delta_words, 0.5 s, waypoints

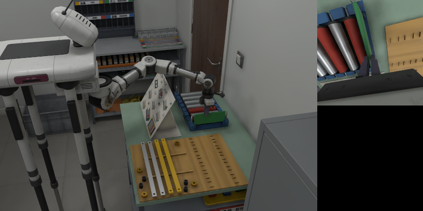R 269 1054 1544, -1 100 0, 19 0 -98, 7. Base. Camera 1169, -1 54 84, 100 2 0

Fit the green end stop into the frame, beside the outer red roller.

R left 1 down 14 close 7 B500500500
